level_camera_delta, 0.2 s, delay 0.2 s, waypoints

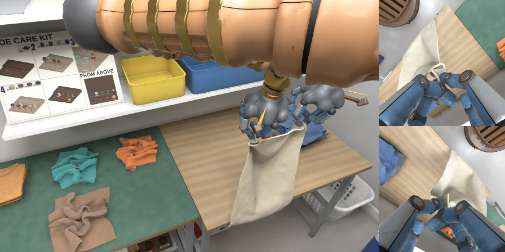R 401 521 660, -6 98 17, -94 0 -35, 2, tips 0 -7 176, -21 0 142, -1 14 177, -72 0 179. L 212 521 591, -6 98 16, -94 0 -34, 1, tips 0 6 176, -21 0 142, 0 -14 177, -72 0 179. Base. Camera 920, 0 64 77, 100 -1 0

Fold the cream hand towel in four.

R497498521499500499498t500512492i500500501m500486493r500500500 L496498523498500499499t500488492i500500500m500513493r500500500 B500500500
